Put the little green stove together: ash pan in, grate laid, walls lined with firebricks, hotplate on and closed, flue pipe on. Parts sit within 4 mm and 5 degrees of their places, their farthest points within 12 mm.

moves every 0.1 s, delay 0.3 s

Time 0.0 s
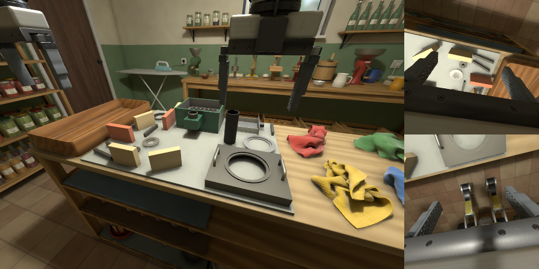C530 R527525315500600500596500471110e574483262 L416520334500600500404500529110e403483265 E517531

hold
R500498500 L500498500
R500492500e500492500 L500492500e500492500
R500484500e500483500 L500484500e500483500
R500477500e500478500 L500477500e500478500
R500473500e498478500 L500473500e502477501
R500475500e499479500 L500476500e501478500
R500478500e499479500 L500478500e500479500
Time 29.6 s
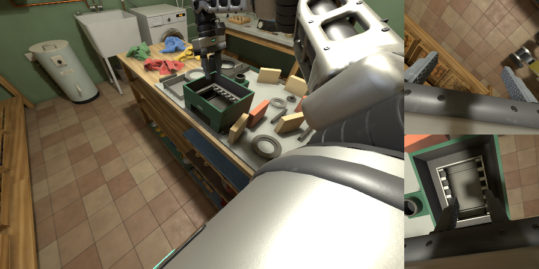C549 R514572382520595476422500437046e548512339 L399550266484597520591523465110e407477186 E462550

B568500500
B566500500
B562500500
B557500499
B551500500
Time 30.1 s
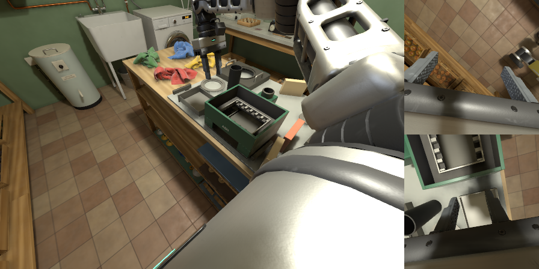C549 R515573382520595475422500437046e548512339 L399550266484597520591522465110e407477185 E462550

B544500500
B537500500
B529500500
B521500500
B512500500
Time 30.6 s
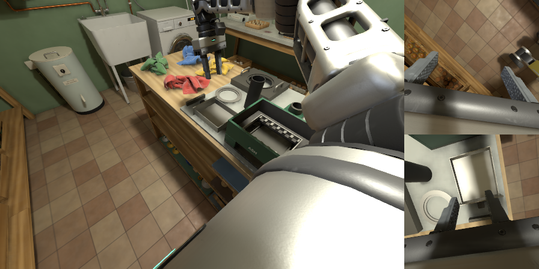C549 R515573382520595475422500437046e547512341 L399550266484597520591522465110e405477187 E462550

B504500501
B500500506
B500500511
B500500510
hold
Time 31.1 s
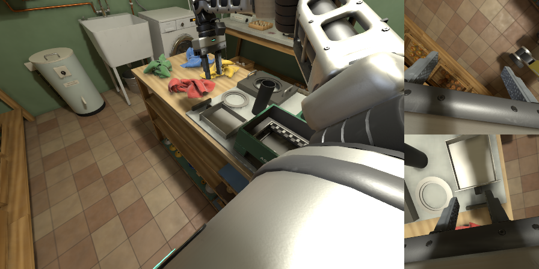C549 R515573382520595475422500437046e548512339 L399550266484597520591522465110e407477185 E462550

hold
hold
hold
hold
hold
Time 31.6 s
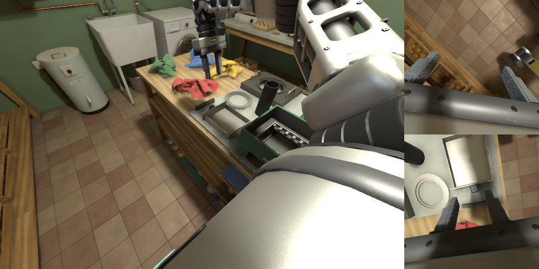C549 R514572382520595475422500437046e548512339 L399550266484597520591522465110e407477186 E462550

R494500507
R489502514
R488508515500500500500
R491517511
R497531505
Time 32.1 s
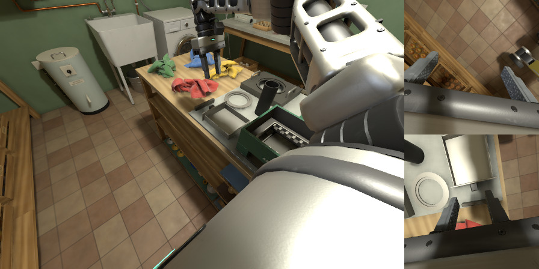C549 R513572384520595475422500437046e546513340 L399550266484597520591523465110e407477185 E462550

R502543499501500500500
R506549493
R507548491
R507538492
R505526494
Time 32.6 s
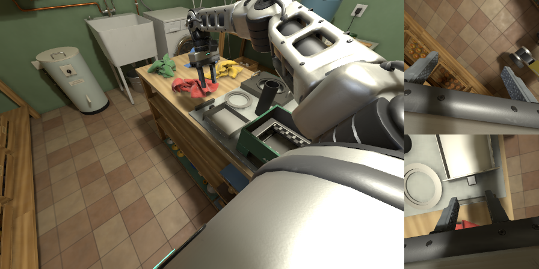C549 R511588387520595476422500438046e538521341 L399550266484597520591522465110e407477185 E462550

R503512496
R501504499
R500500500
hold
R500501500
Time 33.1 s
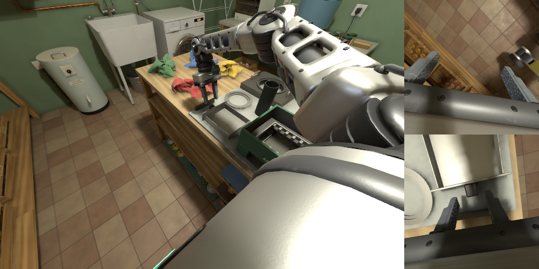C549 R513602384520595476422500438046e543527341 L399550266484597520591522465110e407477185 E462550

R501508498500501501500
R503517496500502501500
R505523494
R505524494
R504521495
R503515496
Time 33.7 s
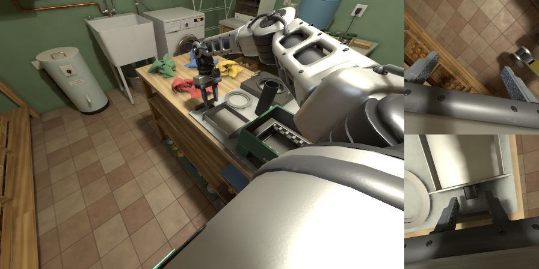C549 R514605383519595476421500438046e544529342 L399550266484597520591522465110e407477185 E462550

R501508498
hold
hold
R500499499500500500460
R500500499500500500460
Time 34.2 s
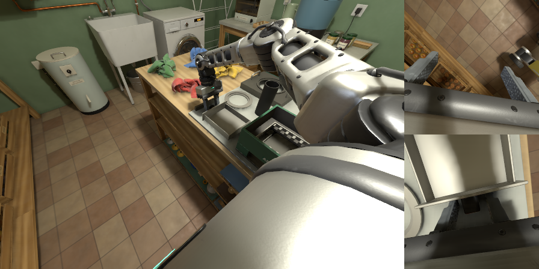C549 R516615381518595476421500439046e545533341 L399550266484597520591522465110e407477185 E462550

R501500500500500500468
hold
hold
hold
R500489500
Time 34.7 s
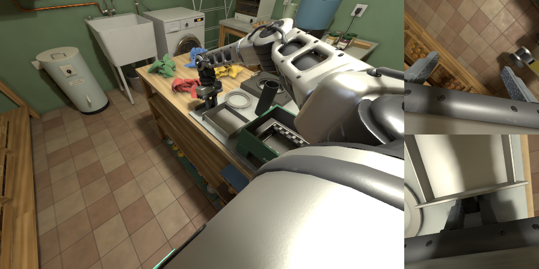C549 R516615380518595476421500438024e545533341 L399550266484597520591522465110e407477185 E462550

R500477500
R498462498499499500500
R497453495499497500500
R495449491499495501500
R493451486499492502500
R489456480499488503500
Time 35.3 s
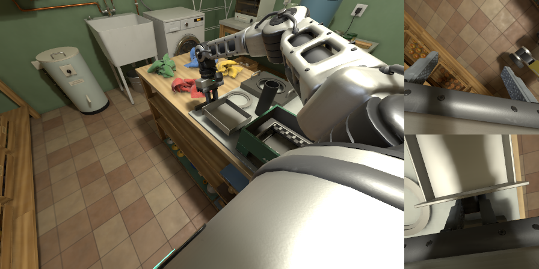C549 R516607380518595476421499438024e548528341 L399550266484597520591522465110e407477185 E462550

R486461475499485503500
R484469471499484504500
R484476469500483504500
R484484469500482504500
R483488469499481504500
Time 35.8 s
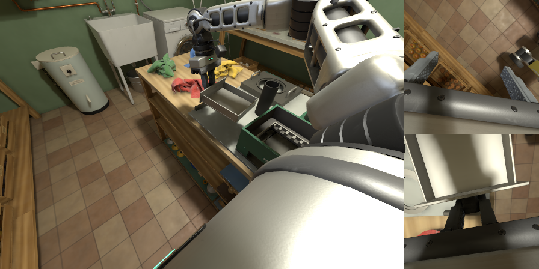C549 R510581370517597480436496423024e557516339 L399550266484597520591522465110e407477185 E462550

R483491469499481503500
R483491469500481503500
R483492469500481503500
R483492469500482502500
R484492469500482502500e490490499
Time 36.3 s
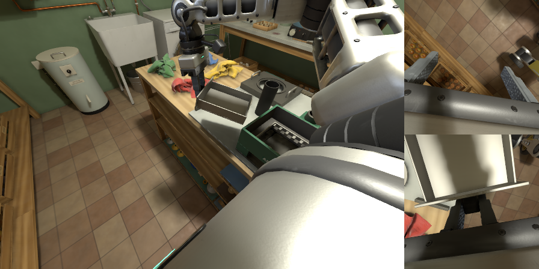C549 R501574354514598487467492406024e561512337 L399550266484597520591522465110e407477185 E462550

R484491469501481502500
R484491469501481502500
R483491470501481501500
R483492470501481501500
R483492469501481501500
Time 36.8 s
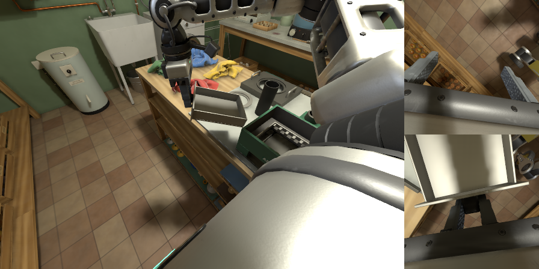C549 R493571339512599493498493400024e558508337 L399550266484597520591522465110e407477185 E462550

R484492469501481501500
R484492469501482501500
R484493469502482500500e475489496
R483493469502481500500e473487494
R483495469502481500500
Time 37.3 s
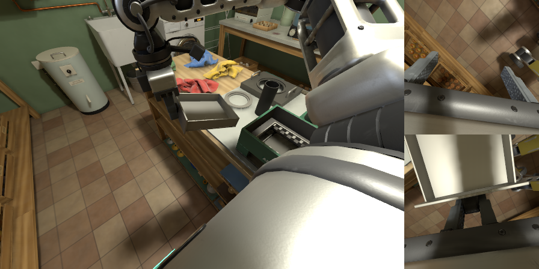C549 R483566321510600500537496407024e549504337 L399550266484597520591522465110e407477185 E462550

R484498471502482499500
R487503476502485499500
R491507483501489500500
R496505491
R499501498501499499500
